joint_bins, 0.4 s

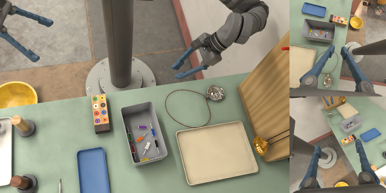R joints 47 80 -27 128 -79 83 -60, 385 -216 354, 11 74 -66, 99 -14 0, 124. L joints 30 59 -10 126 -120 113 -63, 422 242 259, 15 -56 -82, -97 -25 0, 23. Camera 880 75 1064, -40 5 -91, -1 100 7

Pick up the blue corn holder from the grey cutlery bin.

128 128 128 128 128 128 128 255 203 90 32 73 68 160 116 0
